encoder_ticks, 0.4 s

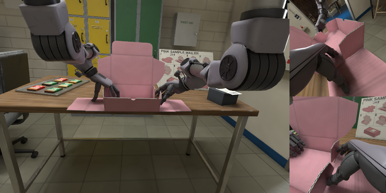R joints -8 2 95 44 -48 -6, 445 -148 839, 5 62 -78, 100 1 8, 90, tips 14 -6 125, 25 100 125, 5 99 125, -16 100 121, -39 97 106. L joints 16 -4 72 35 -88 -93, 458 126 814, 2 -4 -100, 3 100 -4, 96, tips 15 15 120, 26 -104 125, 5 -104 125, -16 -104 121, -39 -101 104. Torso joints 585. Base. Camera -268 18 1097, 94 -12 -33, -10 -99 6
1961,2071,3126,2551,1504,1975,90,14,-6,125,25,100,125,5,99,125,-16,100,121,-39,97,106,2228,2000,2868,2450,1048,995,96,15,15,120,26,-104,125,5,-104,125,-16,-104,121,-39,-101,104,585,0,0,2048

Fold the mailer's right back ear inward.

1961,1975,3113,2513,1498,1950,90,15,-6,125,25,99,126,5,100,126,-16,100,122,-39,97,106,2222,1986,2853,2403,1056,997,95,15,14,121,26,-104,125,5,-102,127,-15,-104,121,-40,-101,104,584,0,0,2048
